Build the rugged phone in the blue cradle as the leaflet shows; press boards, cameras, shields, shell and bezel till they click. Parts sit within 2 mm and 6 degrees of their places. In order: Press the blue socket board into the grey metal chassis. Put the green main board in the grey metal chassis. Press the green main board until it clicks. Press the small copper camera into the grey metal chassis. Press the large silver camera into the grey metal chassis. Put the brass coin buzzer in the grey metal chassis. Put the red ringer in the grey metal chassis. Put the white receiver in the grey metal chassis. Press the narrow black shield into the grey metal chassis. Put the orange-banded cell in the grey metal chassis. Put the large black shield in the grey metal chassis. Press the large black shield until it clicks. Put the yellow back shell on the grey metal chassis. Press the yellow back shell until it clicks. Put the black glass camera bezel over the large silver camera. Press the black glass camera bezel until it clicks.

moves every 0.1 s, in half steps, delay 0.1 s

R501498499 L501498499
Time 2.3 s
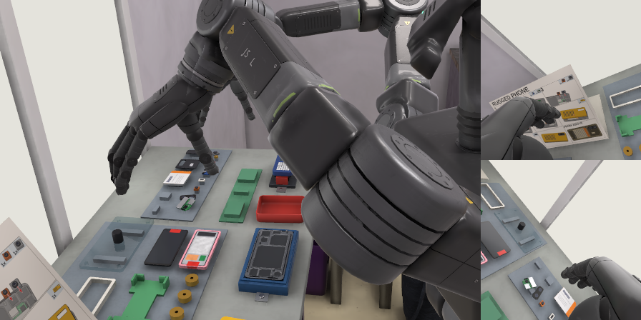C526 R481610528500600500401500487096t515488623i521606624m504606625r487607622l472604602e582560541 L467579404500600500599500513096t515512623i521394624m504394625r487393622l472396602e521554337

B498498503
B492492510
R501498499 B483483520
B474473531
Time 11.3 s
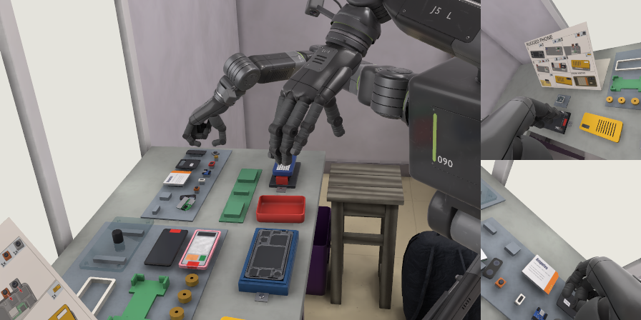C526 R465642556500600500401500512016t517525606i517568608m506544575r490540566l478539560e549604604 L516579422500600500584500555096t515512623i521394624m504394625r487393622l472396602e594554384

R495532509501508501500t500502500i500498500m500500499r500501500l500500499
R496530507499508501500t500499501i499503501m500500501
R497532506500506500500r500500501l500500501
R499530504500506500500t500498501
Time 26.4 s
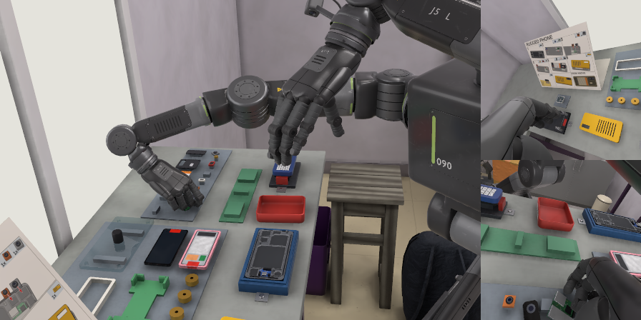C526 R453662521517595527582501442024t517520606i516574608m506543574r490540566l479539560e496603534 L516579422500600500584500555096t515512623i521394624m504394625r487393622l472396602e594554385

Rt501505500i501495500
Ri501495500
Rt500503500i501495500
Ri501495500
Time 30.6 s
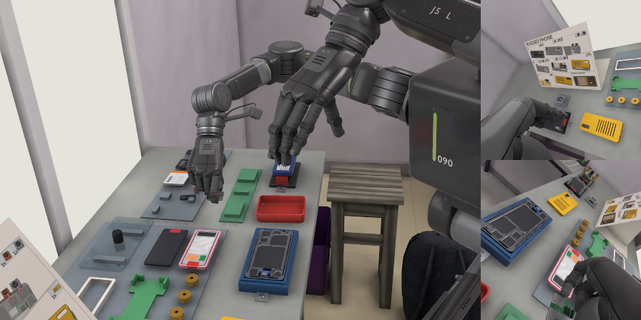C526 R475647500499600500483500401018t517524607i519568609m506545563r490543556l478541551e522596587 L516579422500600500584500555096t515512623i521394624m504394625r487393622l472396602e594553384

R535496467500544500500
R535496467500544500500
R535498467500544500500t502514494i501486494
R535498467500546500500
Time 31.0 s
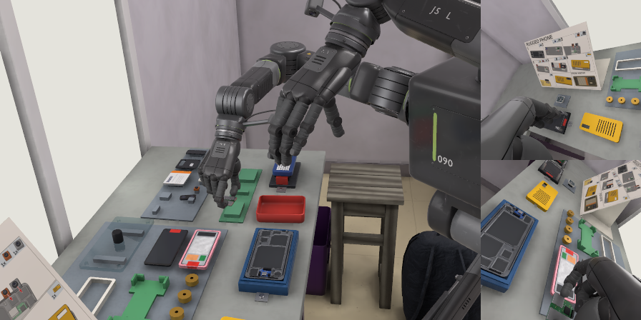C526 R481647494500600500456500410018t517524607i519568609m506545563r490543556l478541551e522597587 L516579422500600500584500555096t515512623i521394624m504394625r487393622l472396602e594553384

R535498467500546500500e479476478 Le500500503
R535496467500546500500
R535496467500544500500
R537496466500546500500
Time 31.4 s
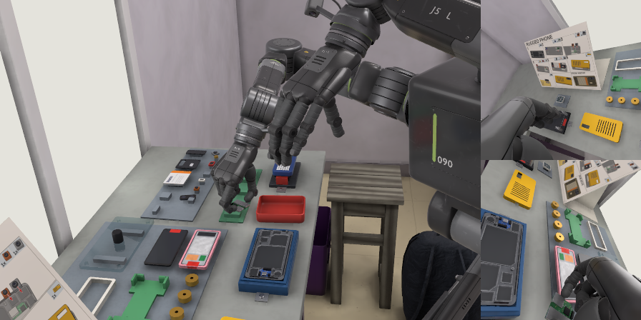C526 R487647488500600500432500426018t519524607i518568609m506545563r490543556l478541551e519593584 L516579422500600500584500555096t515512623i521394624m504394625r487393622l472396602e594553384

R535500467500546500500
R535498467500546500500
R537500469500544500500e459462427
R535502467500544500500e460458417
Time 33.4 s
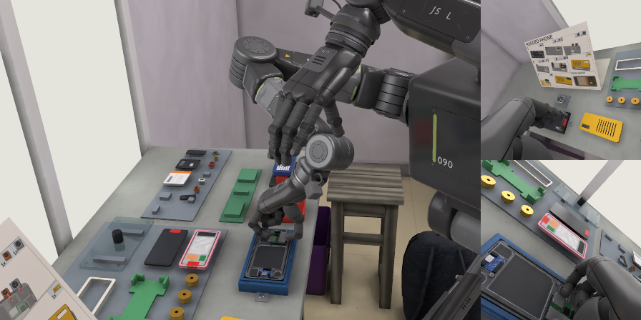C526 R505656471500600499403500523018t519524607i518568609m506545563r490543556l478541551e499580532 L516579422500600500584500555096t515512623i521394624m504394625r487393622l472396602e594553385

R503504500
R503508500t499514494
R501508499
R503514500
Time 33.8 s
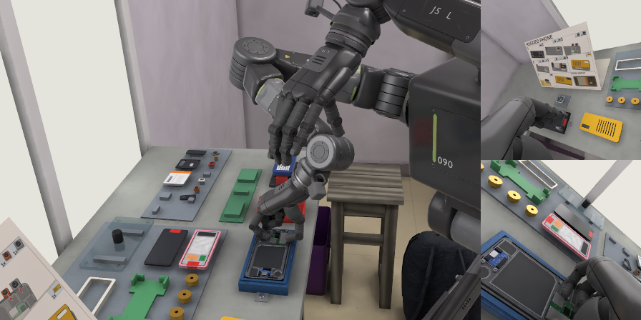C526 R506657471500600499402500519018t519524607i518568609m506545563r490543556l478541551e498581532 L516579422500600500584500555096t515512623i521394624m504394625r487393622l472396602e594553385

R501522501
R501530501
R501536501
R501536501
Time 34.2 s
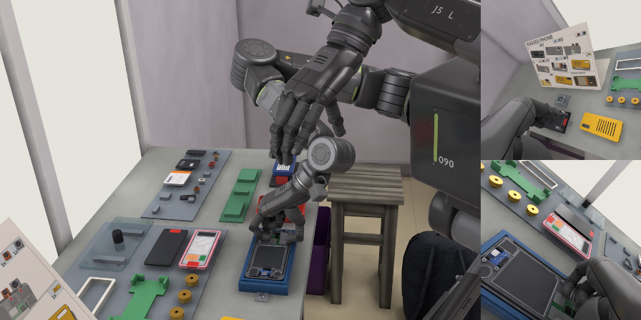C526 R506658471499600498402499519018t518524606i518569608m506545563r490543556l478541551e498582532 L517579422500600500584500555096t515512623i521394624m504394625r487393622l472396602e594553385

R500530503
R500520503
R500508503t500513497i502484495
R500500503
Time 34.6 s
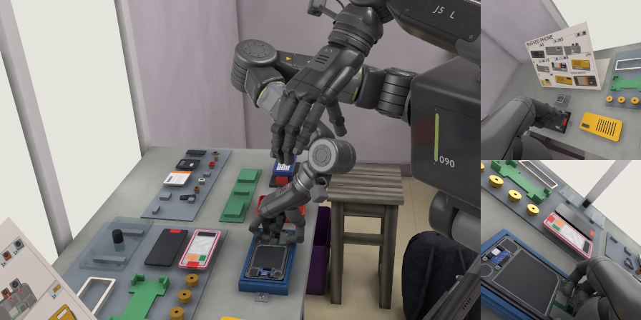C526 R506659471499600498402499519018t518524605i518569607m506545563r490543556l478541551e498583532 L517579422500600500584500555096t515512623i521394624m504394625r487393622l472396602e594553385

R500494503
R501492501
hold
hold
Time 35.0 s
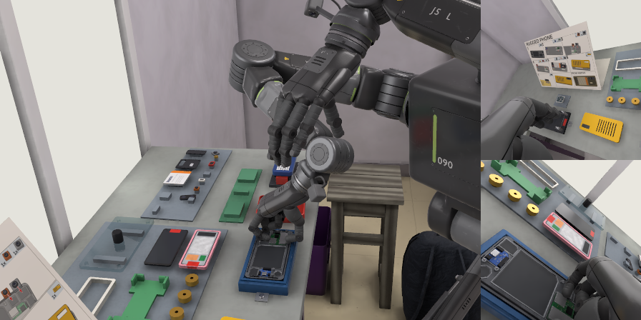C526 R505658471500600499402500519018t518524607i517568608m506545563r490543556l478541551e498582533 L516579422500600500584500555096t515512623i521394624m504394625r487393622l472396602e594553385

hold
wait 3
R503498503
Re501494499
hold
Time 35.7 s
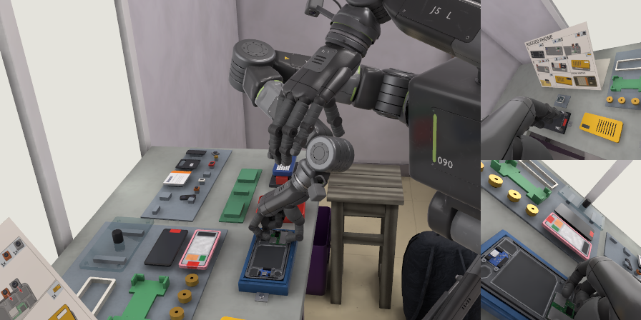C526 R506658471500600499402500519018t518524607i517568608m506545563r490543556l478541551e498582533 L516579422500600500584500555096t515512623i521394624m504394625r487393622l472396602e594553385

hold
hold
R501496501
R501492501
hold
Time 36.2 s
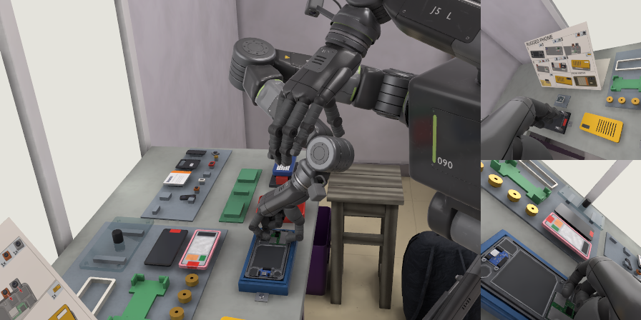C526 R506658471500600499402500519018t518524607i517568608m506545563r490543556l478541551e498581532 L516579422500600500584500555096t515512623i521394624m504394625r487393622l472396602e594553385

hold
hold
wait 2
R504496498
R504494498
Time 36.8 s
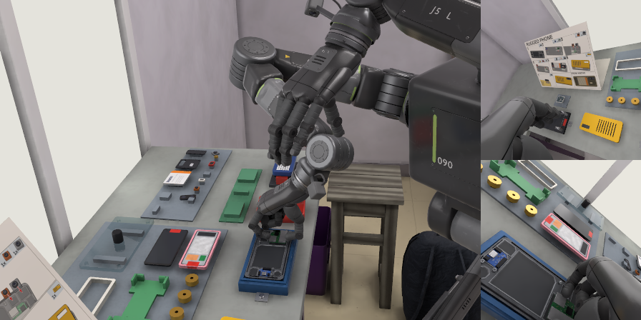C526 R505657472500600499402500519018t518524607i517568608m506545563r490543556l478541551e499581533 L516579422500600500584500555096t515512623i521394624m504394625r487393622l472396602e594553385

hold
hold
hold
R501498499497502500500
R503498497493506502500
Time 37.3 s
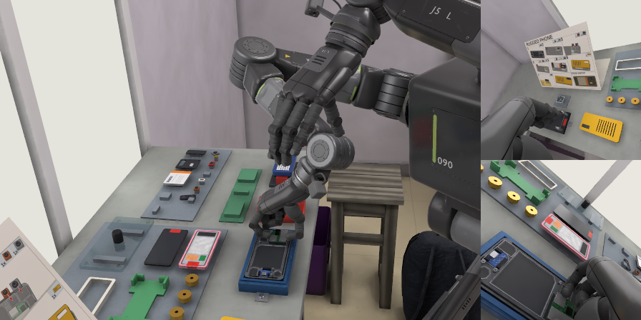C526 R506657471500600499402500519018t518524607i517568608m506545563r490543556l478541551e499581533 L516579422500600500584500555096t515512623i521394624m504394625r487393622l472396602e594553385

hold
R503502500
hold
R503504500t500511496i502489496
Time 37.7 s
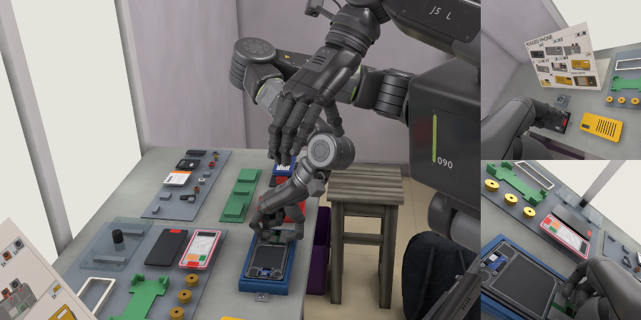C526 R506657471499600496402500521018t518524607i517568608m506545563r490543556l478541551e498581533 L516579422500600500584500555096t515512623i521394624m504394625r487393622l472396602e594553385

Rt500504499i501496499
Rt500499500i500501500
Rt500498500
Rt500497500i499503500
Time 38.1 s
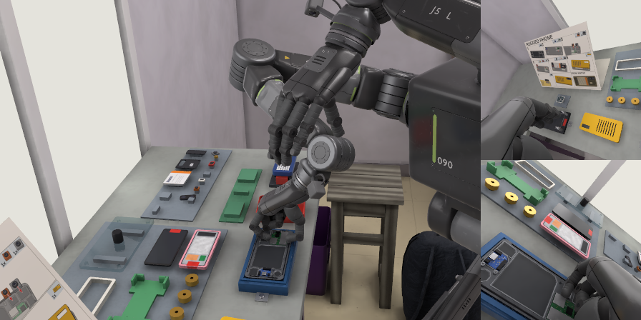C526 R506658471499600496402500521018t518524607i517568609m506545563r490543556l478541551e498582533 L516579422500600500584500555096t515512623i521394624m504394625r487393622l472396602e594553385

Ri499504500m500499503r500499502l500499501
Rt500500499m500499506r500498504l500498505
Rt499501499i500501499r500499504l500499504
R501496501m500500506r500497504l500499503
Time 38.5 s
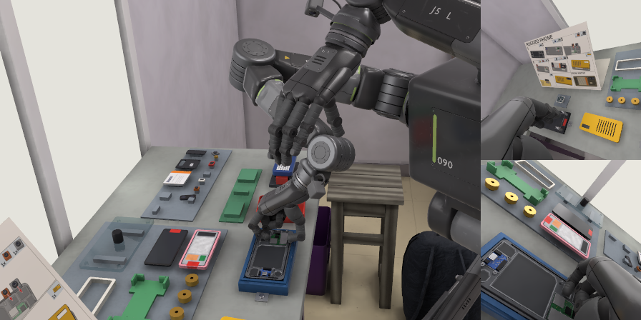C526 R506658471499600496402500521022t518521607i517572608m506544566r490542558l478540552e498582533 L516579422500600500584500555096t515512623i521394624m504394625r487393622l472396602e594553385

R502492507m500500505r500499505l501499504
R505488513t500503500i500497500m500499505r500499505l501499505
R506488511t501508500i501492500
Rt500505500i500499500
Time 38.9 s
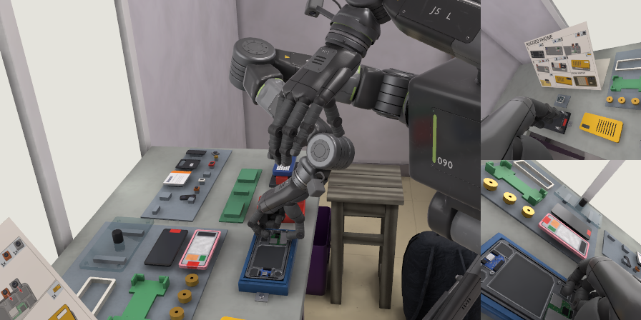C526 R506657472499600496402500521020t517522606i517571608m506544573r490540564l479539558e499581534 L516579422500600500584500555096t515512623i521394624m504394625r487393622l472396602e594553385

Rt500504498i500496498m500500499r500501499l500501499
Rt501500500i500496500m500500501r500500501l500501500
Rt500501500i500496500r500500501
Rt500502501i500496501m500500501l500500501
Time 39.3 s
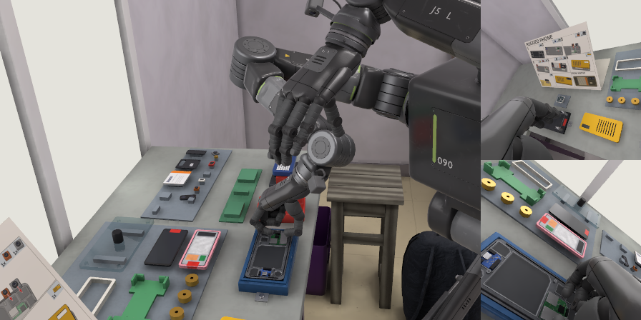C526 R506656473499600496402500521011t517528605i518566607m506543573r490540565l479539559e499581535 L516579422500600500584500555096t515512623i521394624m504394625r487393622l472396602e594553385

Rt500503500i500497500
Rt500504500
Rt500501499i500497499r500500499
Rt500506498i501493497m500500497r500500497l501500498
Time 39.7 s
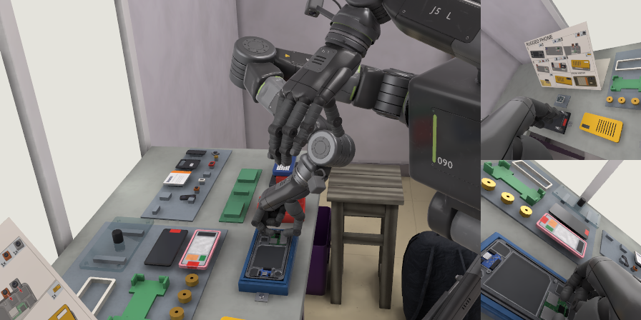C526 R506656473499600496402500521007t517531606i518562608m506543574r490540566l478539560e499581535 L516579422500600500584500555096t515512623i521394624m504394625r487393622l472396602e594553385

Rt500501500i500499500m500501500r499500500l501500500
Rt501503499i501497499m500500499r500500499l500500499
Rt500498502i499503502m500500502r500500502l500500501
Rt500499501
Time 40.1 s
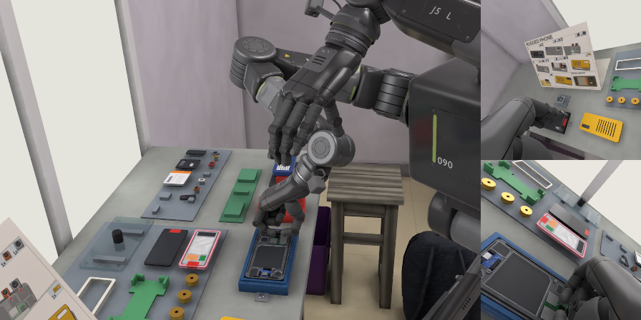C526 R506656473499600496402500521001t518534605i519558607m506543573r490540565l479539559e499581535 L516579422500600500584500555096t515512623i521394624m504394625r487393622l472396602e594553385

Ri499503501
hold
hold
R501506501
R501514501
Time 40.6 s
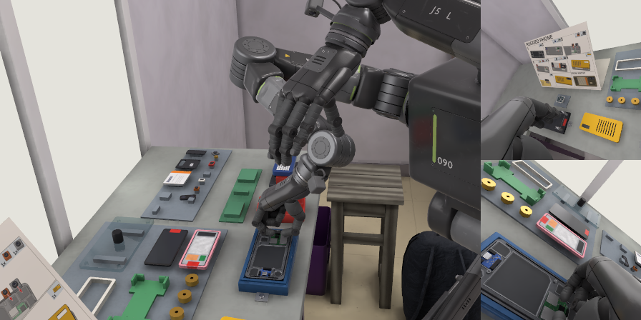C526 R506656473499600496402500521004t518533606i518561608m506543574r490540566l479539560e499581535 L516579422500600500584500555096t515512623i521394624m504394625r487393622l472396602e594553385

R501522501
R503522500
R503530500t500499501
R503538500i500500502
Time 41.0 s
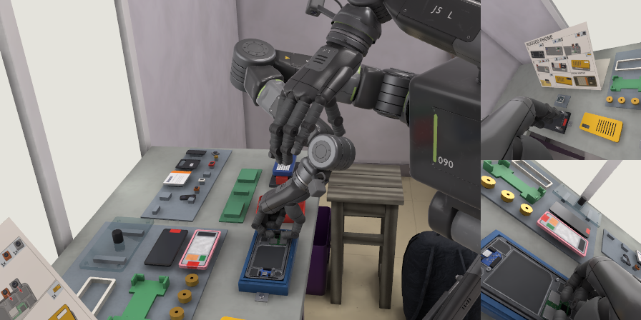C526 R506658473498600495402499522003t518534605i518561606m506543574r490540566l479539560e498582535 L517579422500600500584500555096t515512623i521394624m504394625r487393622l472396602e594553385

R501540501t500500502i500501502
R501536501t500504500i500496500m500500498r500501498l500500498
R496500499501500499500t501509499i501492499m500500497r500500497
Rt501510498i501489498m500500497l501500497
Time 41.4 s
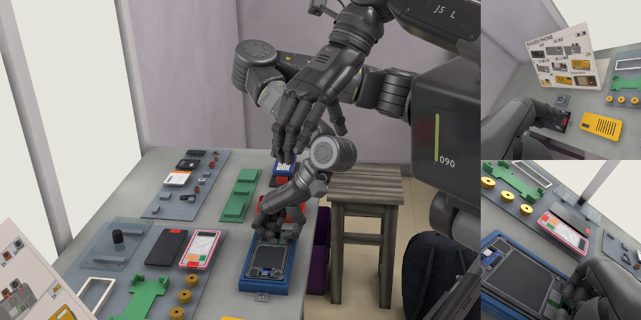C526 R506659473497600494402498522002t518536603i518562604m506543573r490540565l479540559e498583534 L517579423500600500584500555096t515512623i521394624m504394625r487393622l472396602e594553385

Ri501491498m500500497r500500497
Ri501495498m500500497r500500497l501501498
Ri501496500m500500497r500500497l500500498 L507496501
R508494500t500499501i500499502m500500497r500500497l500500498
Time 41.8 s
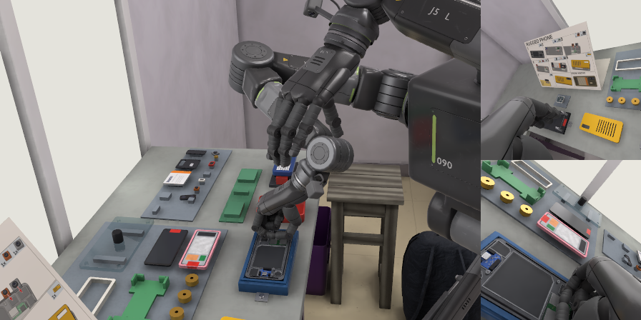C526 R505659472498600495402499522000t518542602i519554603m506543569r490540562l479540556e498583535 L516579422500600500584500555096t515512623i521394624m504394625r487393622l472396602e594553385

R510488501501498499500t499497501i499502502m500500497r500500497l500500498
R511484500t499493504i498506504m500500505r500500504l500499504
R507486501t499492503i498507503m500500504
Rt500492502i499506502
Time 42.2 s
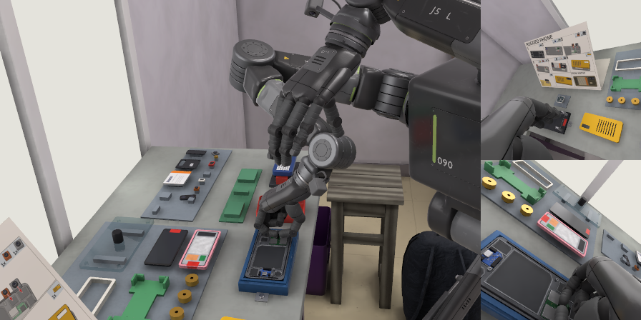C526 R507657473499600495402500521000t518538605i519557607m507543569r491540562l479539556e498583535 L516579422500600500584500555096t515512623i521394624m504394625r487393622l472396602e594553385

Rt500490501i499509500m500500502r500500502
R503498500t500488501i499511500m500500502r500500502l500500501
Rt499491501m500500502
Rt499495500m500501502
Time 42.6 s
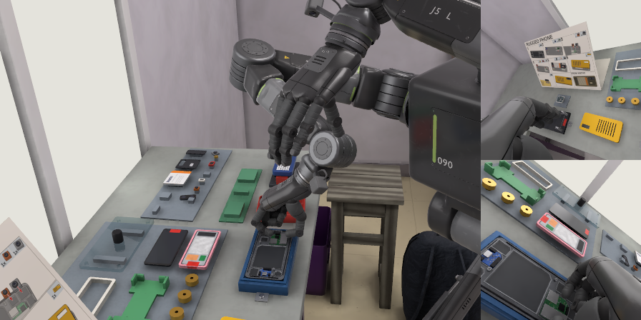C526 R507657473498600495402499521015t517525607i517569608m507543573r490540566l479539559e498582535 L516579422500600500584500555096t515512623i521394624m504394625r487393622l472396602e594553385

hold
R503500497
R500504492
R498508487
R498506490
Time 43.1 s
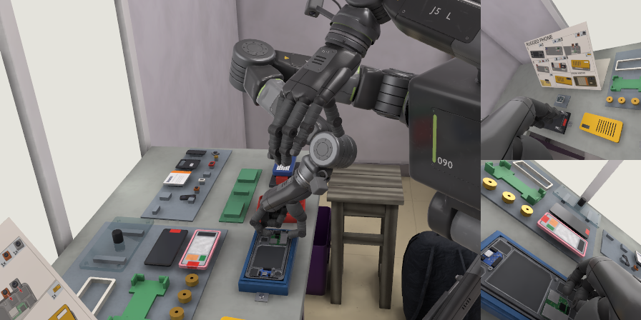C526 R507657472498600495402499521020t517523607i517571608m507544574r490540566l479539559e498582534 L516579422500600500584500555096t515512623i521394624m504394625r487393622l472396602e594553385

hold
R503500500
Rt500502500i500497500
Rt501505500i501495500
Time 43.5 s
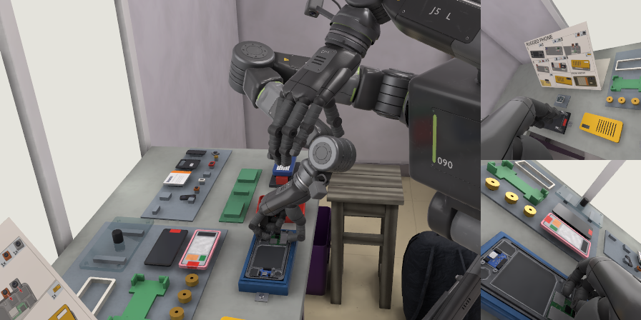C526 R506658471498600495402499521020t517523607i517571608m507544574r490540566l479539559e498583533 L516579422500600500584500555096t515512623i521394624m504394625r487393622l472396602e594553385

hold
Ri500500499
Rt500501499i500497499
Rt500505497i501492496m500500497r500501498l500501498
Rt501510496i502487495r500500497l501500497
Rt501512495i502487494m500500497l501501497
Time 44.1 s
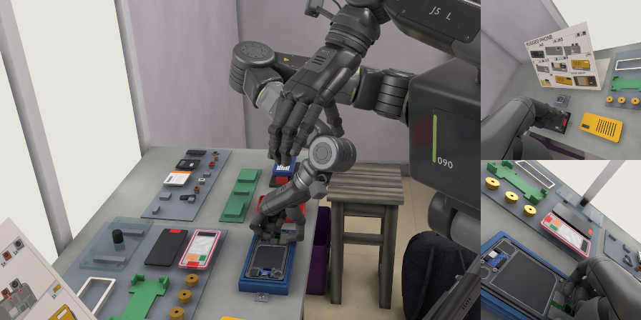C526 R506658471498600495402499521017t517525607i517570608m507544574r490540566l479539559e498583533 L516579422500600500584500555096t515512623i521394624m504394625r487393622l472396602e594553385

Ri502486495m500500497r500500497l501501497
Rm500500497r500500497
Rm500500497l500500498
Rm500500497r500500497l500500498
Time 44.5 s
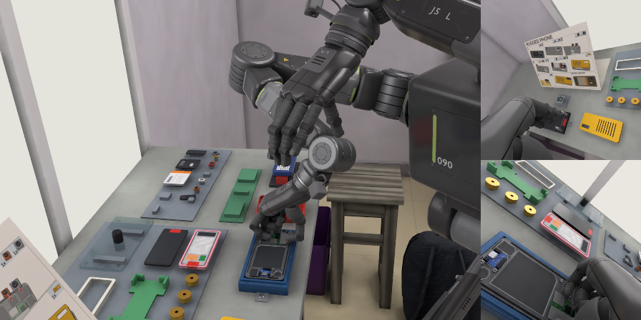C526 R506658471498600495402499521017t517525607i517569608m507544569r491540562l479540555e498583533 L516579422500600500584500555096t515512623i521394624m504394625r487393622l472396602e594553385

hold
Rt501513495m500500497r499500497l500501498
R503496500
R503494500m500500497r500501498l500501498
R503492500
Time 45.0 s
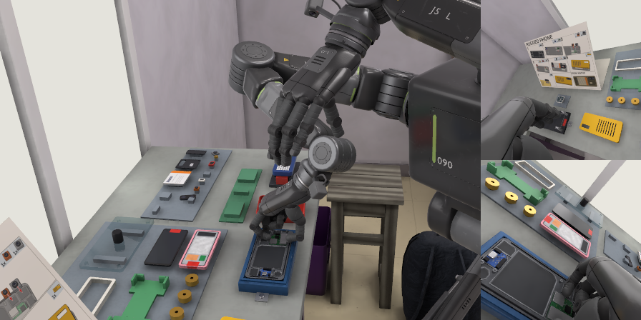C526 R506658471498600495402499521017t517525607i517569608m507544565r490540558l479541553e498583533 L516579422500600500584500555096t515512623i521394624m504394625r487393622l472396602e594553385

hold
Rm500501499r499501499
hold
hold
R501498499499500499500i503486494r500502499 L520498494
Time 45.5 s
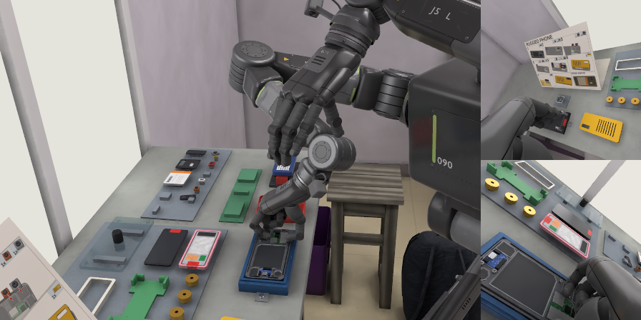C526 R506657471498600495402499521017t517525607i517569608m507545563r490541557l478541551e498583533 L516579422500600500584500555096t515512623i521394624m504394625r487393622l472396602e594553385

R500500497t501510496i502490495r500501499 L538498489
Rt500503499i500496499r500500499 L563498479
Rt499500500i499501500r500499500 L582498472
R501488499t500499500i500502500 L595498468
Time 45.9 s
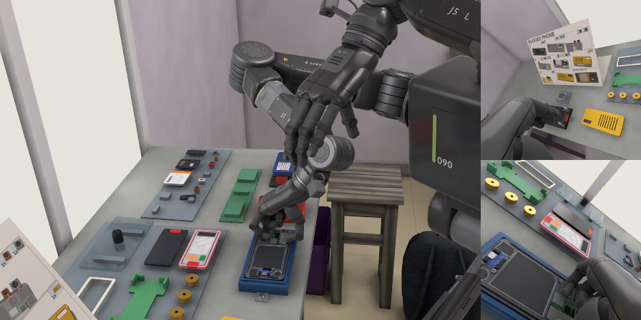C526 R506658471499600495402500521018t517524607i517569608m507545563r490542556l478541551e498583534 L523579420500600500584500555096t515512623i521394624m504394625r487393622l472396602e598554381

R501480499t501503499i501497499m500498511r500498510l500498508 L595498468
R500468503501492501500t501508498i501492497m500498509r500499508l501498507e508478518 L587498474e568504462
R496464510501482501500t501512496i502487495m500499504r500500504l500499503e510476536 L575498477
R484460526501470501500t500503500i500497500m500501504r500500503l500500503 L559498483
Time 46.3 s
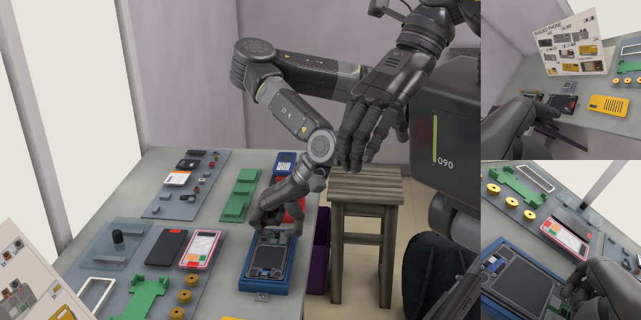C526 R506654471499600495402500518010t517529606i518564607m507543571r490540564l479539558e499582535 L540579414499600500584501555096t515512623i521394624m504394625r487393622l472396602e610555372

R471460544501462501500 L541498488
R459470560501458501500r500500503 L520498496
R451480569501458501500t500500499i500497499m499500500r500501500l501500500 L507498501
R449490573501458501500t500499500i500500501m499500500r500500501l501500500 L501498501
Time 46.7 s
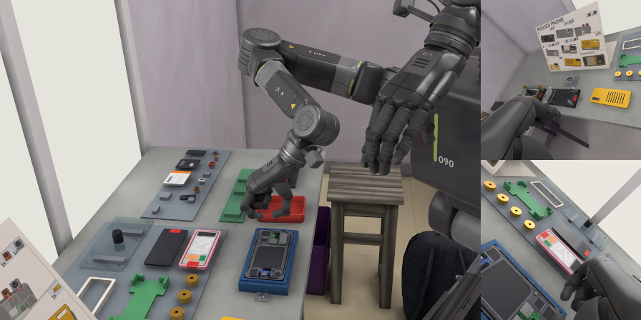C526 R500648479499600496400499494008t517530606i518563607m507544574r490540566l478539560e503580553 L547579412500600500584500555096t515512623i521394624m504394625r487393622l472396602e617556369

R449494573501456501500t500502499i500498499r500500499
R449496573501456501500t500500501i499502501m500500501r500500501
R449498573502458504500
R448498574502458504500t500499501i500502501
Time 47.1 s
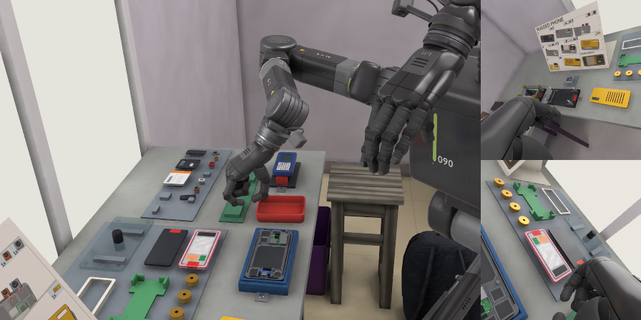C526 R490647493500600496406499467006t517531606i518562607m506543574r490540566l479539559e515591579 L547579412500600500584500555096t515512623i521394624m504394625r487393622l472396602e617556369

R449498573501456501500
R448498572501456501500
R448498572501456501500e555544537
R448498572503456503500e544538526
